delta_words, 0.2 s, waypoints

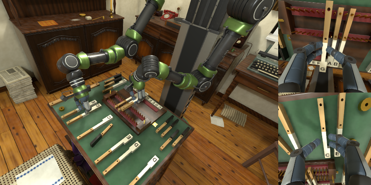R -211 571 486, 0 100 0, -70 1 71, 20, tips 0 -19 145, 12 18 146, -12 18 146. L 43 544 555, 5 100 -8, -71 9 70, 6, tips 0 11 144, 12 -11 146, -12 -11 146. Base. Camera 1397, 7 66 75, 99 -11 0

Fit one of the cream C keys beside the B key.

R down 14 near 1 ccw 1t500500500i500500500m500501500 L right 1 down 6 tipleft 1 close 6t500473485i500524487m500524487 B500500500
